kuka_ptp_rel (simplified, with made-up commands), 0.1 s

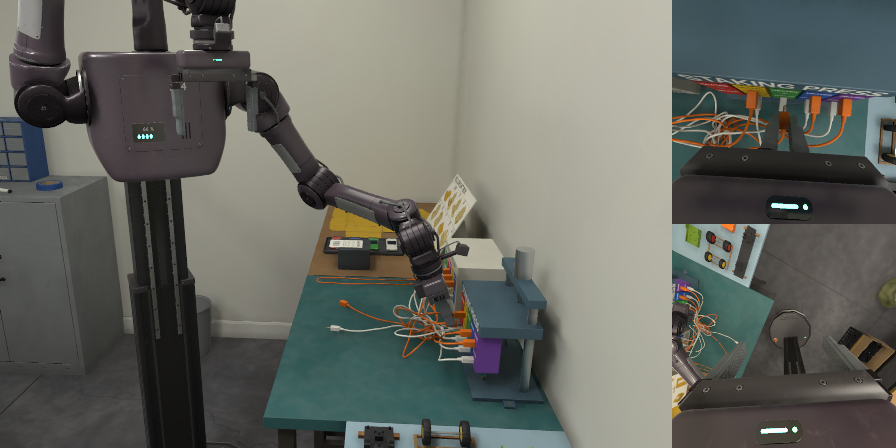R joints 162 -5 -136 92 -27 69 -162, 443 36 591, 0 0 -100, 0 -100 0, 110. L joints -3 33 15 81 -37 -65 85, 462 546 127, 21 35 -91, 86 -51 0, 13. Torso joints 921. Base. Camera 1366 -211 706, -85 44 -29, 45 89 0

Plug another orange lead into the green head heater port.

L: GRIP(0.0)
